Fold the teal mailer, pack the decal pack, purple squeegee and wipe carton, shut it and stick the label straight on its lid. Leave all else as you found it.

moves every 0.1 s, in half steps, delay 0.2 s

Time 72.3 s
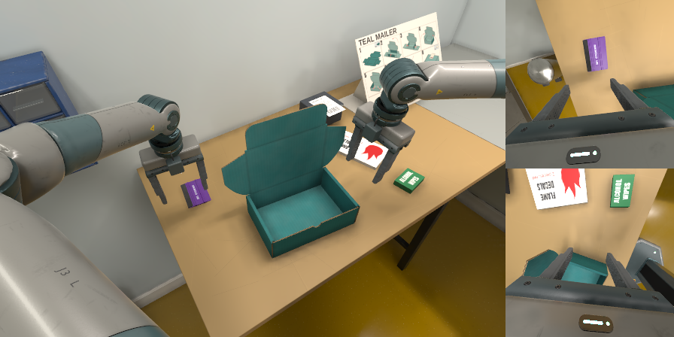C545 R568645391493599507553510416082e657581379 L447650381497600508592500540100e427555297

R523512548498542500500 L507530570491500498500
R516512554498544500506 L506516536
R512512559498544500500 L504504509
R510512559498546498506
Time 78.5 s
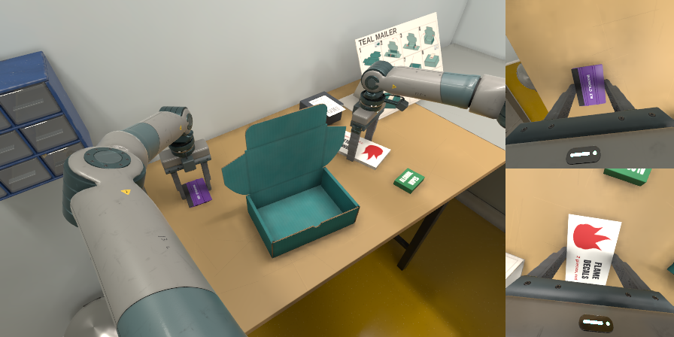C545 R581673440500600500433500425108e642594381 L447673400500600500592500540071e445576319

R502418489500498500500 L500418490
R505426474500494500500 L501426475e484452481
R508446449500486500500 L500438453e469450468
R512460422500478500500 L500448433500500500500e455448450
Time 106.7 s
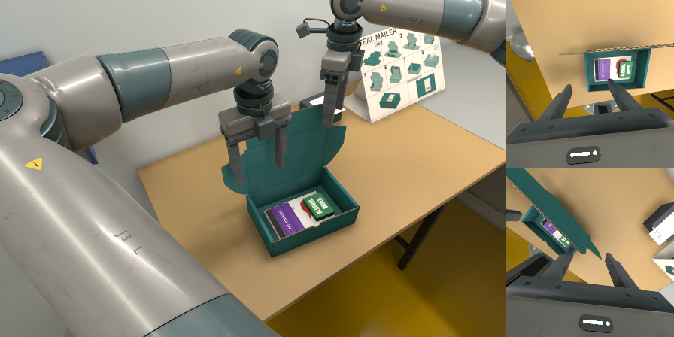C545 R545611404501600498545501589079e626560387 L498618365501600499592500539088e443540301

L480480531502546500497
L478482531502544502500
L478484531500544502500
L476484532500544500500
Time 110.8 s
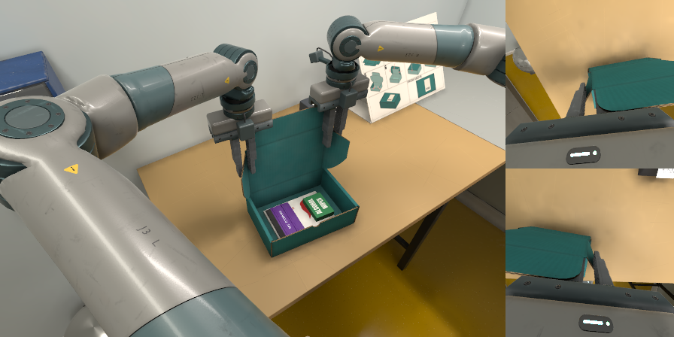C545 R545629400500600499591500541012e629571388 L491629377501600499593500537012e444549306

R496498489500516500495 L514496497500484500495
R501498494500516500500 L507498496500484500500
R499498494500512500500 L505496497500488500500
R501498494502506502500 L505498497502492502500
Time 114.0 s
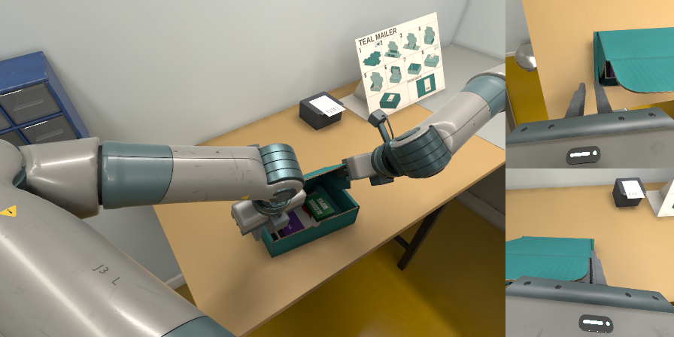C545 R550639383474576560595507531003e638580388 L496643342490597522588498548022e434549292

L442438537490530482506
L439426550493536479500
L444426553495538478506
L470438560495538478500
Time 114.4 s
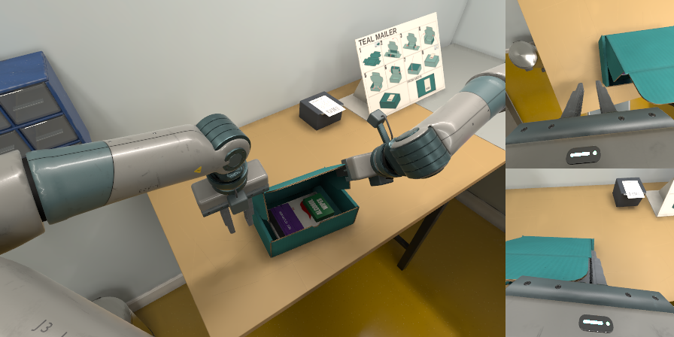C545 R549639383475576560595507531003e638580388 L485635345503599514593492537031e427548277

L504452569496536480514
L547474578496532482500e534500585
L577490584497530484518e544506603
L596498586497528484500e555510615
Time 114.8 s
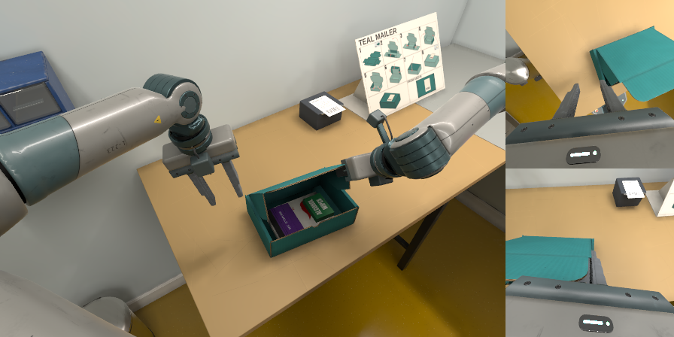C545 R549639383475576560595507531003e638580388 L481625356520598508597479516051e426549275

L600502585497528484519e562520618
L602502585496526482500e567524615
L599504583497526484518
L595508574499524484500
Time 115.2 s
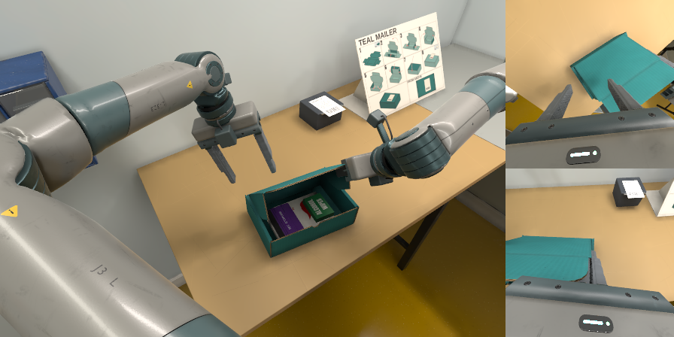C545 R549639383475576560595507531003e637580388 L499625374532595499595468498088e438551299

L588518557499520488511
L577534535500514490500
L566546515501510494500e536536544
L559554500499506496500e527532531
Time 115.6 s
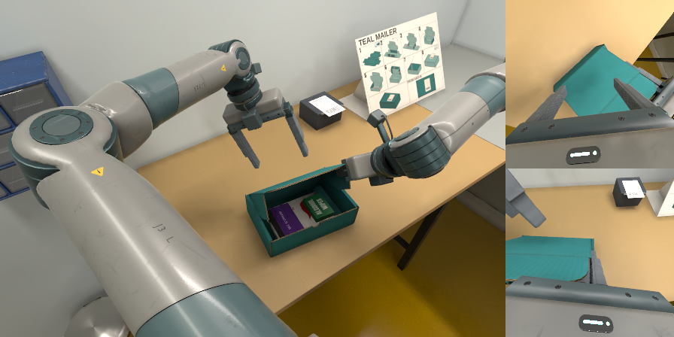C545 R549639383475576559595507531003e637580388 L513627384538592493591461487117e447555312

L554554493500506498500e524530528
L538538494e516526519
R502502502500500500519 Le508514509
R504500501
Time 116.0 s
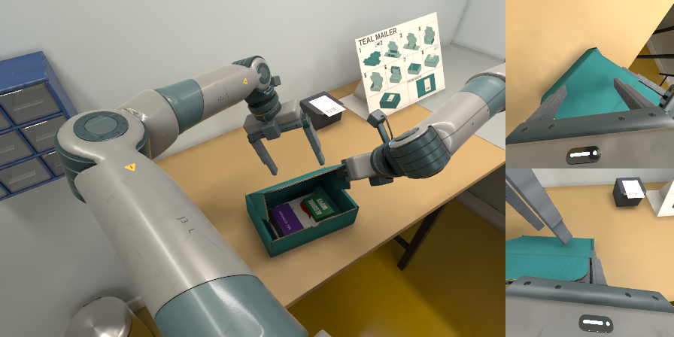C545 R549639383475576559595507531003e637580388 L524636385540591491589459483117e453561318

R507500496498500498500
R515504476486498493500
R523512456473498487500
R527516443462500484500
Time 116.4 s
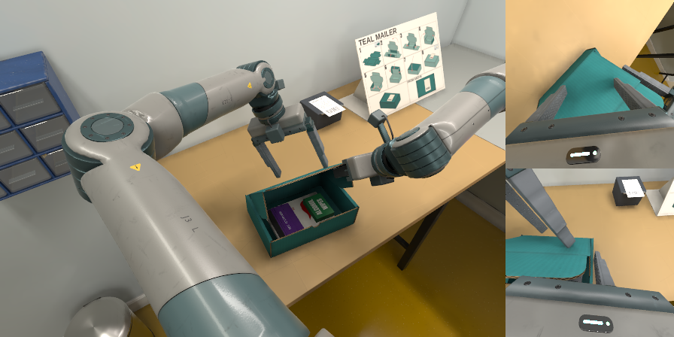C545 R550639383475577559595507531022e638580388 L525638385541591491589458482117e454562319

R526516439459500482500
R524514442457500482500
R521508442459500482496 L500502500
R514490442464498485500 L497516507
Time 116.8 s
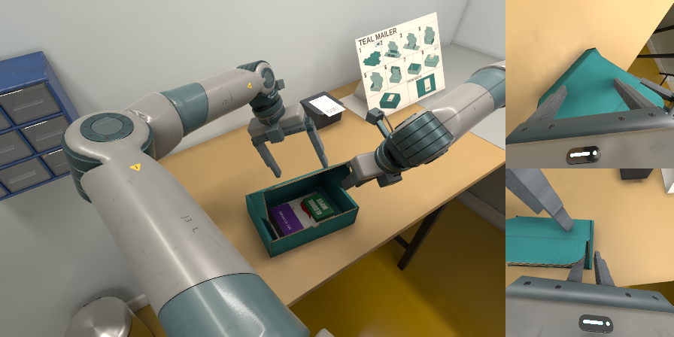C545 R555642374483590540595504531022e639579388 L525638385541591491589458482117e454562319

R505470438470494486492e482474502 L494532518
R497444427473492487500e467458501 L489544525e515524513
R490426416472490485491 L487548525e518534519
R484414414469488488500 L490544521
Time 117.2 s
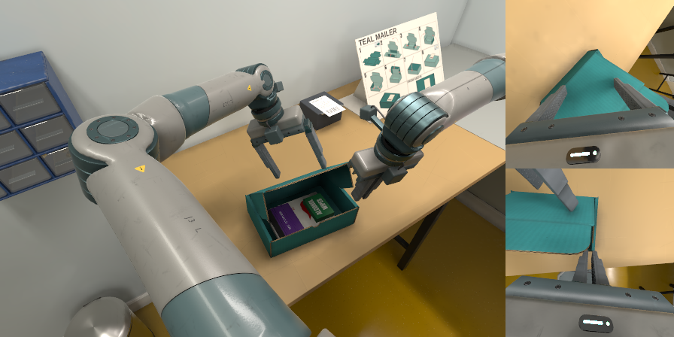C545 R557640363491598519595502532009e639577388 L524641387541591491589458482117e454564320

R478418417465490489500 L494538511
R467436440461494492500 L498532500
R455454462458498497500 L504530491
R447470483455502501500 L504522489
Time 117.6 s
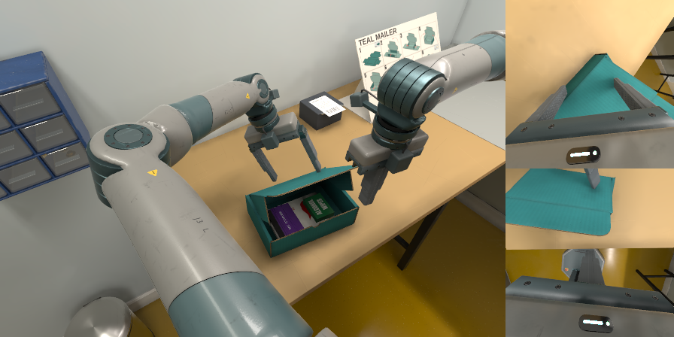C545 R553624347498600497593503538000e628567388 L523648391541591490589458482117e457570323

R443476494456504503500
R442482498456504503500
R440482498456506503500 L502504498
R440482496456506503500
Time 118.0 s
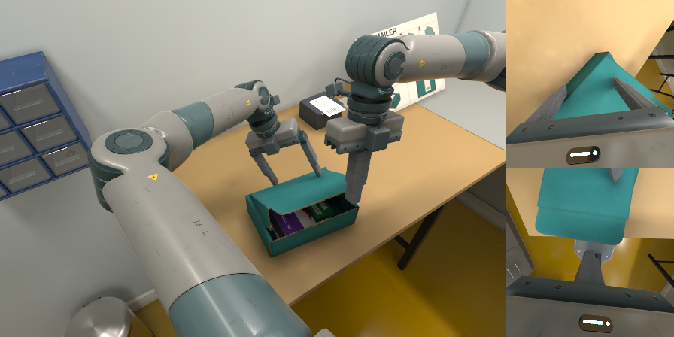C545 R544620345498596473593512535000e625571388 L523651390542590490589457482117e456571322

R444480498458506503500
R463486500472504502500
R484492499
hold
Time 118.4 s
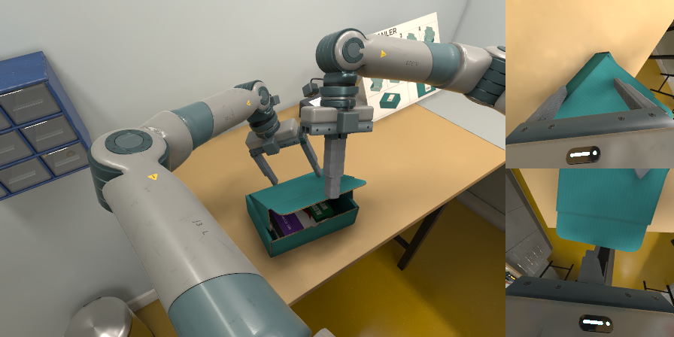C545 R533617345495585448594521527000e619579387 L523651390542590490589457482117e456571322

hold
hold
R500518492498502500500
R499536488494504501500
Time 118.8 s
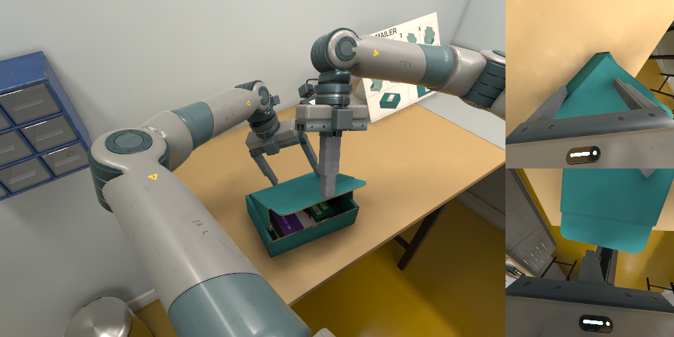C545 R532616345495584446594522526000e618581387 L523651390541591491589458482117e456571322

R501548485
R504544489
R504542491502500500500e506520499
R505542493508498498500
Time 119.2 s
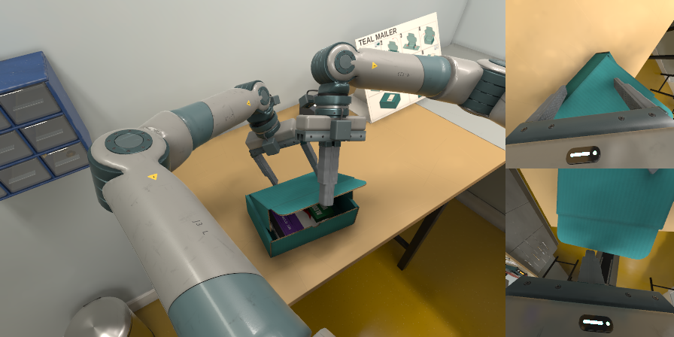C545 R532622344494582443594523524000e619585386 L523651390541591491589458482117e456571322

R505546495520496500500
R505550497533494499500 L502500498500500500500
R502550502543494499500 L503498495
R499548506547494498500
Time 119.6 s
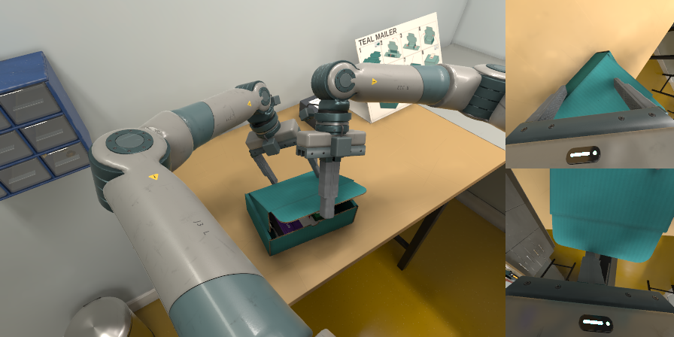C545 R533631341495587451594521528000e619587386 L523651390540591491589459482117e456571322

R498546511547496498500
R497544513547496498500
R494544520549498500500
R491542526549500500500
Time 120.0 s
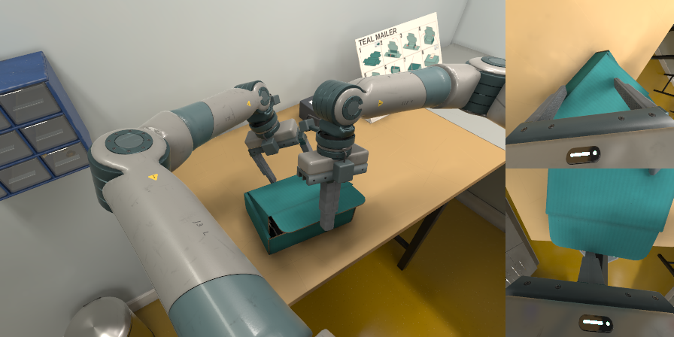C545 R533638341498596472593512535000e615584386 L522651391540591492589459480118e456571322

R490540529548500504500
R489536533546500507500
R487530537543500511500
R484524542540500516500
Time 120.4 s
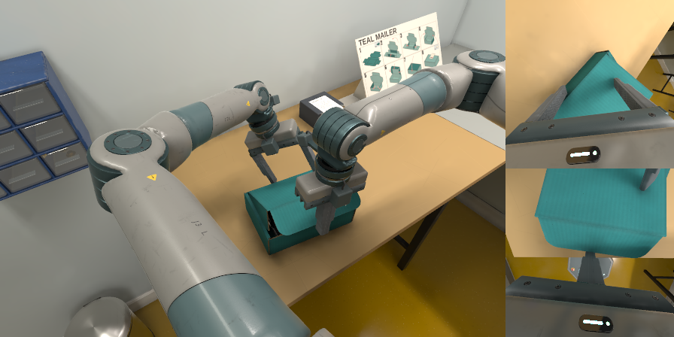C545 R532646345498600500592502538000e609580385 L522651390541591492589458481118e456571322

R480516549538500516500
R479510554536500515500 L505504495
R482504543525500511500 L507514492498500502500
R490502522 L506524491499502504500
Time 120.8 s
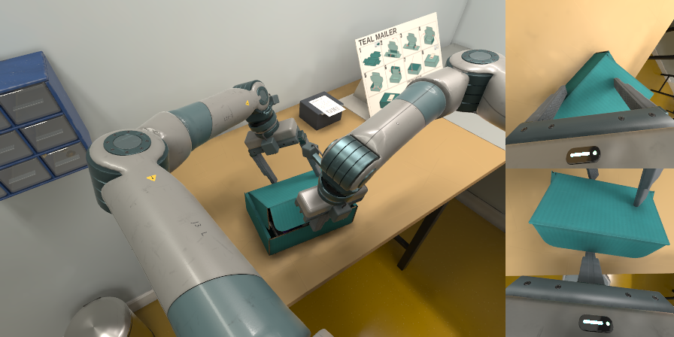C545 R529651352490597524592500538000e605579384 L523651390542590491589457482117e456571322

R498498502 L508534490
R506494491 L509540492
R510490481 L509544492
R512488477 L507544492499500506500
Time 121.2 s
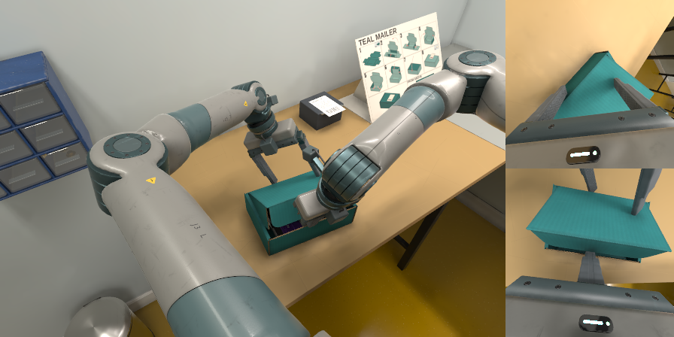C545 R528653355487594531592500538000e605579384 L523651390543590491588456481117e456572322

R513488475 L505536495
R514490470 L503526495
R517480464491500496500 L503522497
R516472460482500492500 L502524498
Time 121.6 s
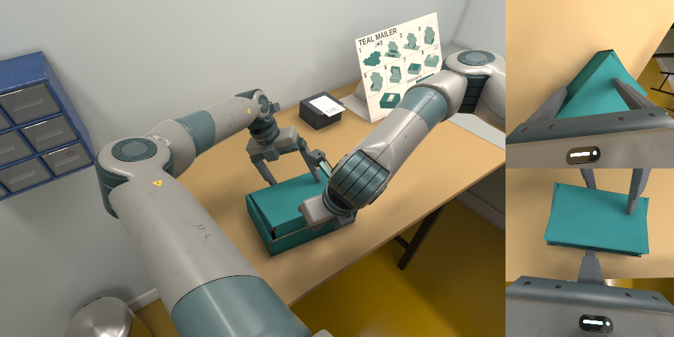C545 R530651351487594531592500538000e604579383 L523657389542590490588457481117e457575323

R512474471482500492500 L502526498
L502526498
L502520498
hold
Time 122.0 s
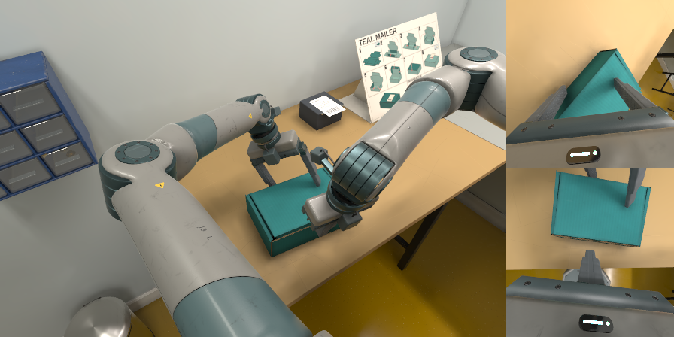C545 R532647345491597523592500538000e603577383 L523660389542590490588457481117e457577323

hold
hold
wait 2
R504500501
hold
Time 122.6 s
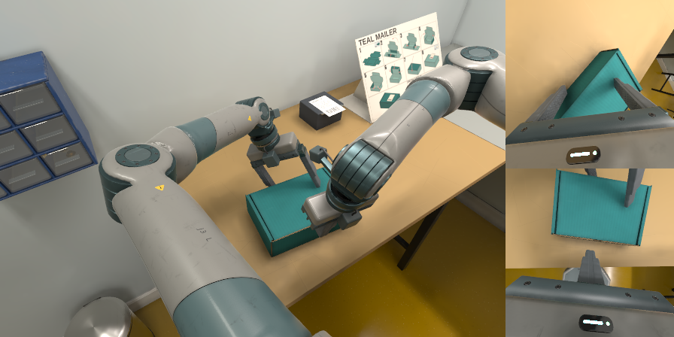C545 R532647345491597522592500538000e603577383 L523661389543590491588456481117e457578323

hold
R502500500
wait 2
R505478495500502500500 L494462501e503470505
R509460494500506502500 L489420504e503448503
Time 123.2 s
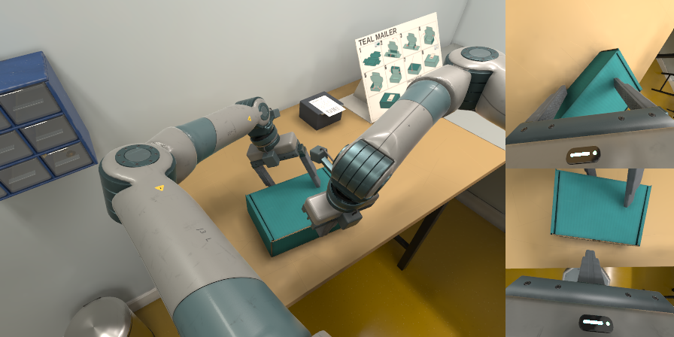C545 R532648345491597522592500538000e604577383 L523661389543590491588456481117e457578322

R515456503498518502500 L492402510498496500500e502446502
R521464514497528505510 L500422508493492495497
R526476525495538505507 L511452514485484487500
R525480533493542506509 L521466524479478480496
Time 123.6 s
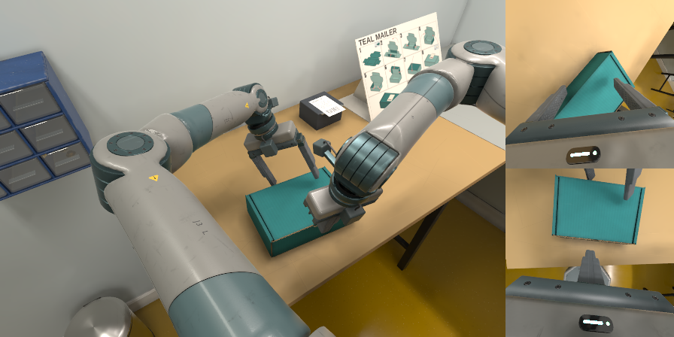C545 R533643345491597523594501534000e604574384 L522651391542590491588457482117e456571322

R528482535493544506500 L527474529477472476500
R528482535493544506500 L529476529476472474497
R527480531495544507500 L529474529476470472500
R527480531495546507505 L528474527474470473497
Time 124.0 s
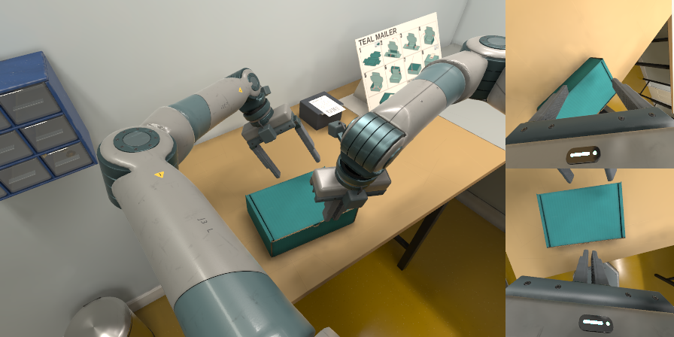C545 R538639350493598521599505510008e611573385 L524644394552584486585447498109e459572324

R527480531495546507500 L527474529474470473500
R527480533493544506500 L527474531474470475496
R525480533493544506500 L527472531476472474500
R525480533495544505505 L527472531476472474497
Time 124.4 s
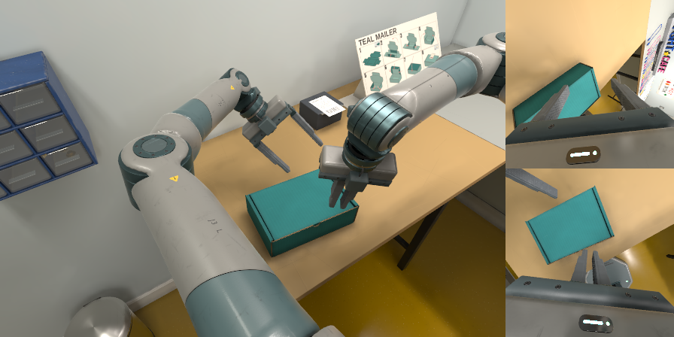C545 R542636356495598519598509482013e618572387 L529639400568572485573436522103e463578327

R527480533495544505500 L525472531476470472500
R525480533495544505500 L525474531474470473496
R525480533495546507500e542494503 L523472532474470475500
R525480531495546507505e539490502 L523474532472472475497
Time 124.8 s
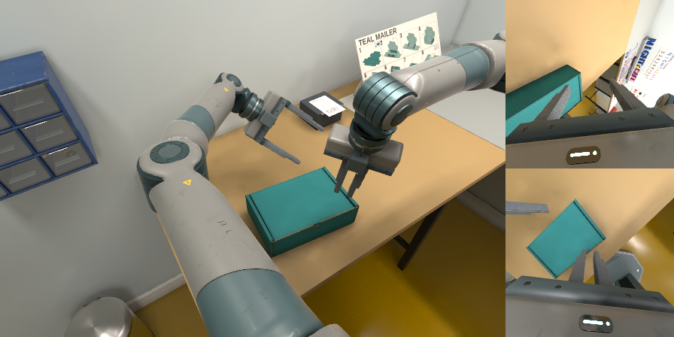C545 R547632363496599516589511456018e625572388 L534634406581558488556430545096e467584330

R525480531495544507500 L523472532472472475500
R525480531493544506500 L523476530470474476497
R525478533493544506500 L521470530470474476500e525520511
R525480533493544506505 L521472530470474476496e525518513
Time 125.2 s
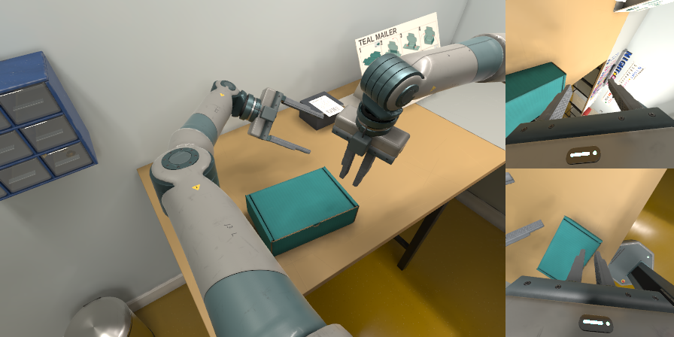C545 R551629369496599514572512432023e633570388 L538630412590543495536433565089e471589331

R525480531495544505500 L521474530468476476500e529520512
R523482530495542505500 L521474530468476476497
R517488521497530505500 L519474531466476476500
L519474531466476476497
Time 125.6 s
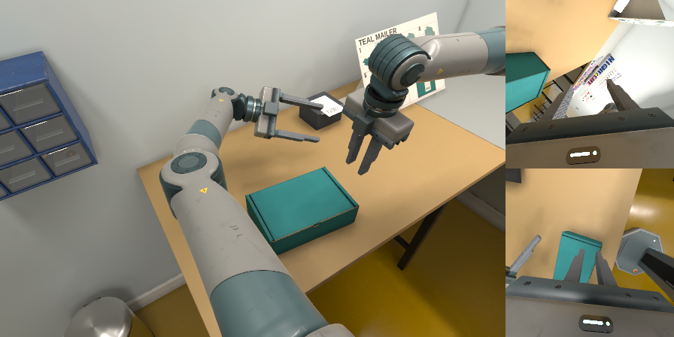C545 R556625375496599511550511414028e640569388 L541625418596528503515443581082e473592332

L519474531466478476500
L516474529468478476497
L517474531466478476500
L517476531466476476496
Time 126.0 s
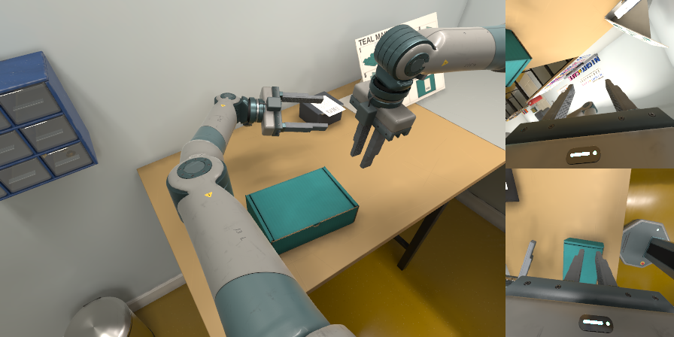C545 R558624378495599510538511408028e643569388 L545621426598514513493464593073e475596332

L517476531466476476500
L515478532466476476497
L513482530466478476500
L512486528466478476497e499514496
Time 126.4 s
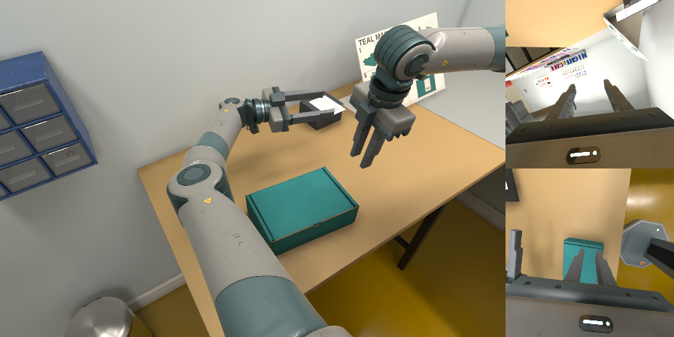C545 R558624378495599510539511408028e643569388 L548617432597504525476486596066e474599331

L512492528466478475500e499516496
L512498526466480475497
L511506522466480475500
L508512521466480476497
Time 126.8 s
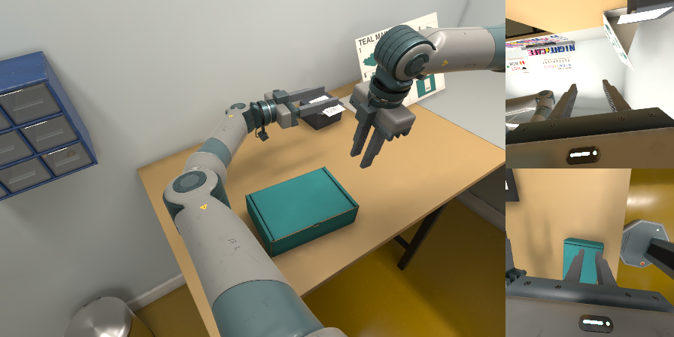C545 R558624378495599510539511408028e643569388 L550615437593498536464508593063e472601329

L506518519464482477500
L506524517464482475496
L505526515466484475500
L505530515466484475497
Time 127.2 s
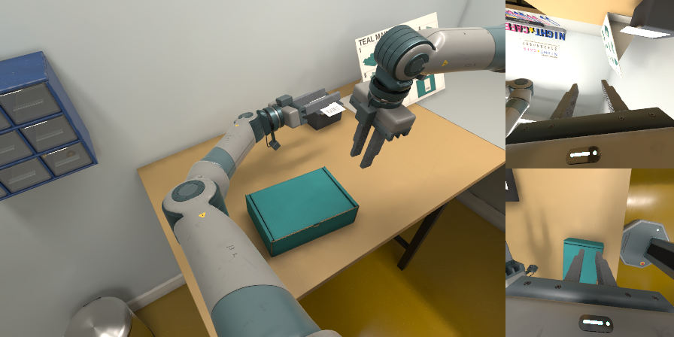C545 R558624378495599510539511408028e643569388 L551617442587493548457534584057e472605328

L503530516466484475500
L505532515464482475497
L505534515464482473500
L505532515464484473497
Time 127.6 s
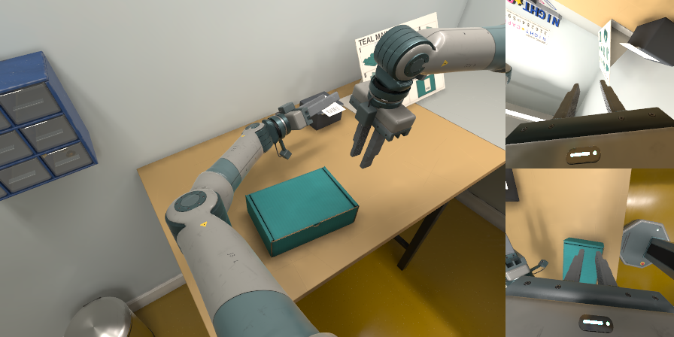C545 R558624378495599510539511408028e643569388 L552623445581491558456558569050e472610326

L505532513466484473500
L503532514466484475497
L503534514466484473500
L505532513466486473497
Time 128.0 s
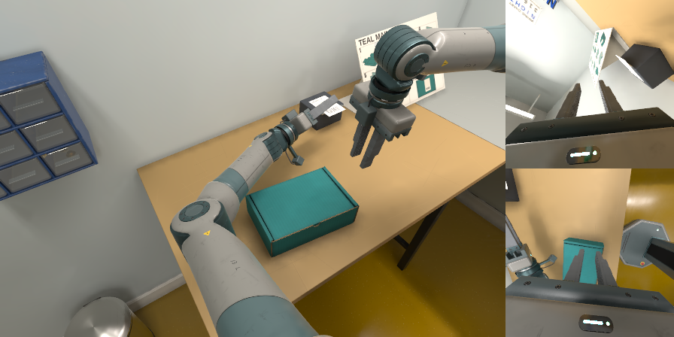C545 R558624378495599510539511408028e643569388 L553629448573493568462578549044e473616324

L505534513466486473500
L505534513466486473497
L505532513466486473500
L505534513466486473497
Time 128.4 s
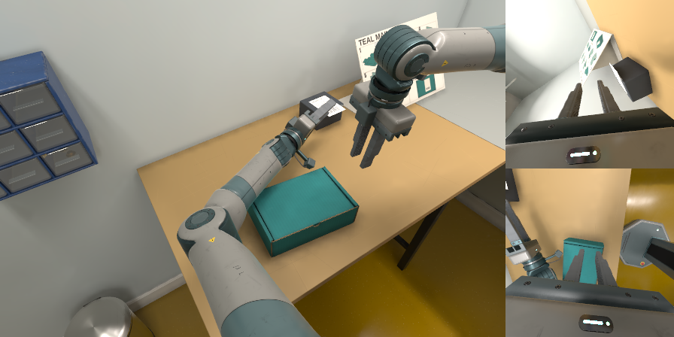C545 R558624378495599510539511408028e643569388 L554635451566497575473592527038e476620324

L505534513466484473500
L505534513465484471497
L506534511465486471500
L504534511465486471497
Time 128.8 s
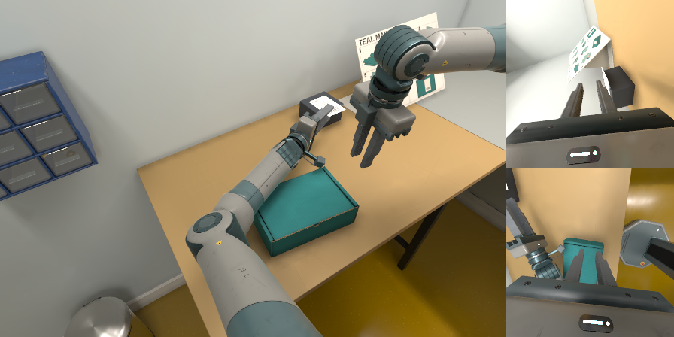C545 R558624378495599510539511408028e643569388 L555642454559503581488599505032e479623324

L502534512466486473500
L504532511468486474500
L505522505478490482500
hold
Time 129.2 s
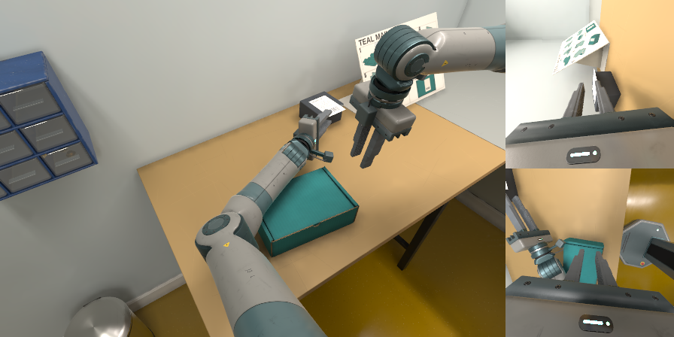C545 R558624378495599510539511408028e643569388 L555649457553511584507598482026e483625324

hold
hold
hold
hold
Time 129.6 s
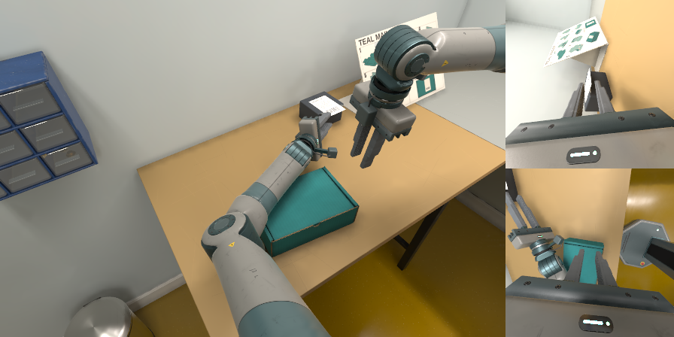C545 R558624378495599510539511408028e643569388 L556652458550516585516595473026e485626325

R499496496 L499496496
R497496495
L497496497
hold
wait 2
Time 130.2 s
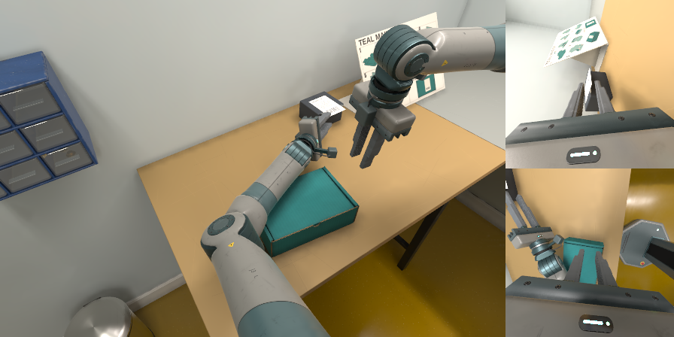C545 R557624378495599510539511408028e642569388 L556651458550516585516595473026e485626325

L516502517
L530506537
L536506545
L530506543
L518502535
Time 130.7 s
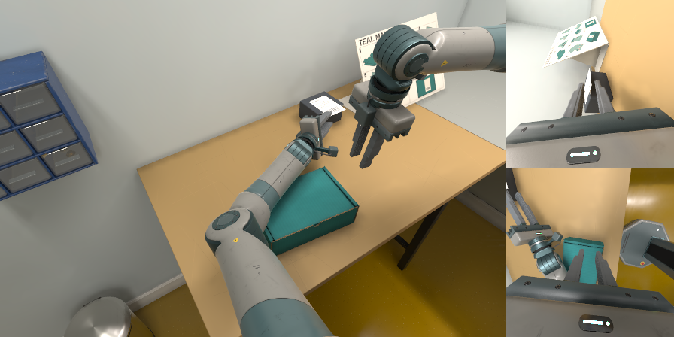C545 R557624378496599510539511408028e642569388 L558652461550515585516595474026e489624328

L510498529500500500487
L501490516
L499488504500500500478
L500488498
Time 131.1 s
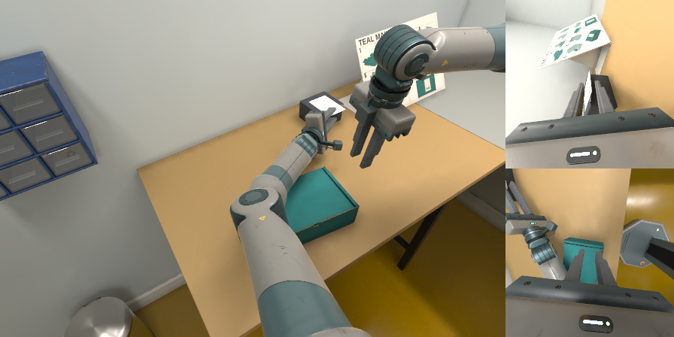C545 R557624378495599510539511408028e642569388 L562653469550515585516595474022e500618334

L501496494
R500498498
L501492494
L499478496
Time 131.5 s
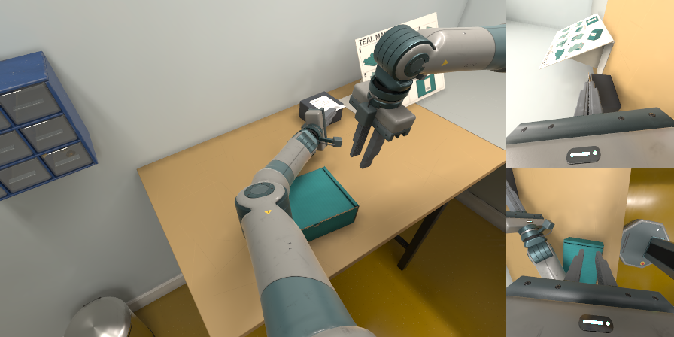C545 R557624378495599510539511408028e642569388 L562652470550515585516595474000e501616335

L499462496
L499446494
L498436492
L495426487
